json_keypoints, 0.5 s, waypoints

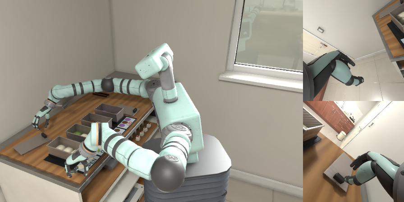R 719 -226 88, 16 15 -97, 72 65 22, 30, tips 13 18 104, 18 60 105, 4 60 105. L 461 270 185, 0 0 -100, -100 0 0, 26, tips 13 -13 105, 12 -65 105, 6 -37 62. Base. Camera 288 990 849, -12 -88 -47, -99 14 -1
{"right": {"points": [699.1, -244.6, 204.8, 700.5, -242.4, 82.3, 736.6, -209.9, 93.4], "thumb": [12.7, 17.8, 104.5], "index": [17.6, 60.4, 105.3], "middle": [3.5, 60.1, 105.1]}, "left": {"points": [460.9, 270.4, 304.6, 438.4, 270.5, 184.5, 484.1, 270.3, 184.7], "thumb": [12.6, -12.7, 104.5], "index": [12.2, -65.1, 105.1], "middle": [5.5, -36.9, 62.0]}, "base": [0.0, 0.0, 0.000]}

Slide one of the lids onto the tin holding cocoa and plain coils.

{"right": {"points": [699.4, -242.7, 155.1, 701.0, -240.9, 32.5, 737.1, -208.4, 43.6], "thumb": [12.9, 18.1, 104.5], "index": [17.9, 60.4, 105.4], "middle": [3.5, 60.1, 105.0]}, "left": {"points": [460.7, 270.6, 304.6, 438.3, 270.7, 184.6, 483.6, 270.5, 184.7], "thumb": [12.5, -12.4, 104.5], "index": [12.4, -64.3, 105.1], "middle": [5.6, -36.9, 62.2]}, "base": [0.1, 0.0, 0.000]}
